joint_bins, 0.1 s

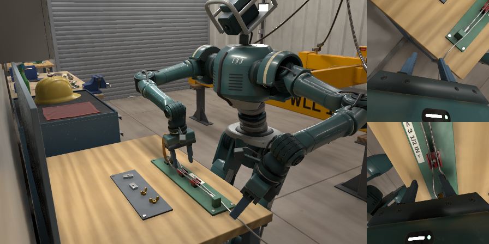R joints 82 9 -100 94 -92 79 5, 366 33 42, -13 1 -99, 98 -17 -13, 53. L joints 44 78 -51 84 -71 67 -71, 467 440 90, 26 -43 -86, -91 -41 -7, 54. Torso joints 431. Base. Camera 981 946 558, -54 -79 -31, -82 57 -2

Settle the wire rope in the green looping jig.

128 128 128 128 128 128 128 113 129 127 128 128 127 129 128 124 128 128 128 128
